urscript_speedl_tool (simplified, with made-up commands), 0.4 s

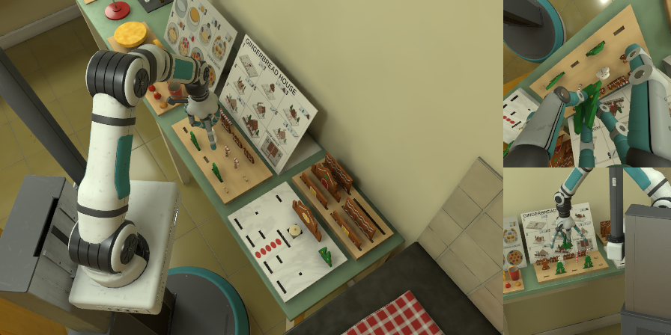R -217 1181 864, 1 100 1, 84 -1 54, 3, tips 0 -12 145, 90 -29 145, 6 6 147, -6 6 146, -92 -30 144. Base. Camera 1370, -5 86 50, 100 6 0

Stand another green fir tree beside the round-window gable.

speedl(in_tool([-0.238, 0.069, 0.051, 0.00, 0.00, 0.00]), a=5)
rq_move(255)
set_thumb([0.000, 0.000, 0.000])
set_index([0.000, 0.000, 0.000])
set_middle([0.000, 0.000, 0.000])
set_ring([0.000, 0.000, 0.000])
set_little([0.008, 0.003, 0.001])
set_base([0.000, 0.000, 0.000])
